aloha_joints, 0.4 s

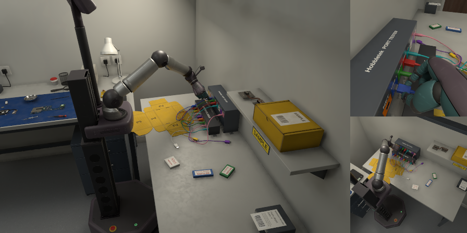R joints -17 60 27 68 104 -79 -10, 676 186 975, 56 -5 -83, -5 -100 2, 2, tips 13 36 123, 16 60 125, 7 45 63, -10 43 56, -22 42 50. Torso joints 726. Base. Camera 205 -1341 1819, 13 84 -53, 98 -17 -4
[-0.300, 1.043, 0.476, 1.182, 1.809, -1.387, -0.170, 0.02, 0.013, 0.036, 0.123, 0.016, 0.060, 0.125, 0.007, 0.045, 0.063, -0.010, 0.043, 0.056, -0.022, 0.042, 0.050, 0.726, 0.000, 0.000, 0.000]

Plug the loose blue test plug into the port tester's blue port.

[-0.287, 1.079, 0.511, 1.058, 1.880, -1.457, -0.364, 0.00, 0.022, 0.065, 0.109, 0.022, 0.028, 0.108, 0.007, 0.045, 0.062, -0.010, 0.043, 0.056, -0.021, 0.042, 0.050, 0.726, 0.000, 0.000, 0.000]
